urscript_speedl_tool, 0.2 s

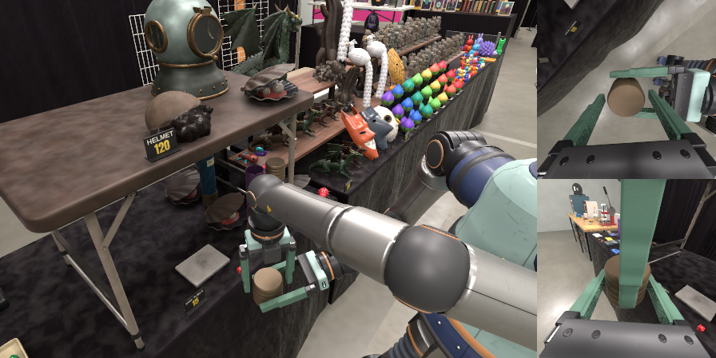R -15 583 450, -94 25 -24, -24 3 97, 68. L -1 557 455, 1 100 -1, 97 -1 24, 80. Camera 1542, 0 55 84, 100 0 0

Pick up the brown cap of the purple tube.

speedl(in_tool([0.000, 0.000, 0.000, 0.00, 0.00, 0.00]), a=5) # right
rq_move(70) # right
speedl(in_tool([0.002, 0.001, 0.060, 0.00, 0.00, 0.00]), a=5) # left
rq_move(0) # left
